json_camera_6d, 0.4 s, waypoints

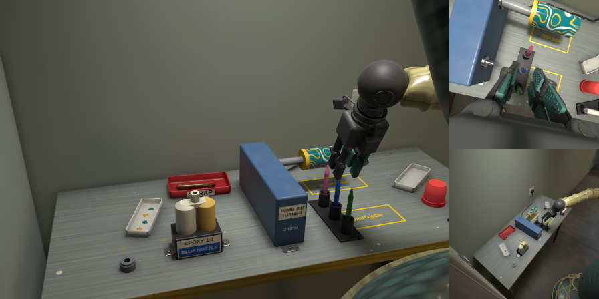R 263 34 977, -9 65 75, 97 -11 21, 28. Camera 613, -1 -90 -43
{"arm": {"position": [0.263, 0.034, 0.977], "rotation": [-0.223, -0.748, 0.625, 0.970, -0.110, 0.215], "gripper": 0.028}}

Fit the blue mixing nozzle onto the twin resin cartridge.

{"arm": {"position": [0.260, 0.067, 1.029], "rotation": [-0.224, -0.747, 0.626, 0.970, -0.110, 0.215], "gripper": 0.028}}
